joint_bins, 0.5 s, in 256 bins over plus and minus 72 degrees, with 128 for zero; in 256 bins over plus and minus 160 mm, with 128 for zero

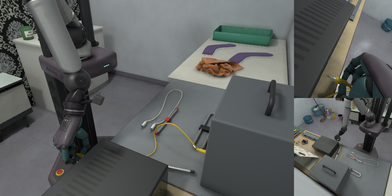R joints 49 43 23 120 66 -31 -23, 438 -242 39, 19 15 -97, 19 -98 -11, 1, tips 18 35 106, 19 57 107, 6 45 63, -10 43 56, -22 42 51. Torso joints 660. Base. Camera 899 -424 522, -59 62 -52, 73 69 -2

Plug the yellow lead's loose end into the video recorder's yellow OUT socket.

126 130 130 125 132 125 126 0 129 128 129 128 128 128 128 128 128 128 128 128 128 128 128 128 128 128 128
